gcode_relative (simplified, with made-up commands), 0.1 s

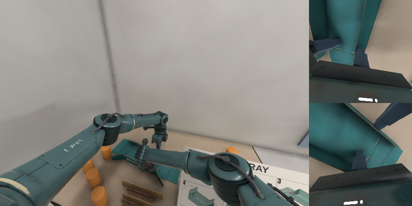R 495 144 866, 43 -7 -90, 53 -78 32, 0. L 580 136 898, -12 2 -99, 98 -17 -12, 0. Base. Head 16 27. Camera 114 24 1447, 86 25 -45, 28 -96 0

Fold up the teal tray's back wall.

T2 G91 G1 X-3.0 Y0.7 Z-6.6 A0.2 B0.7 C0.0 S0.0
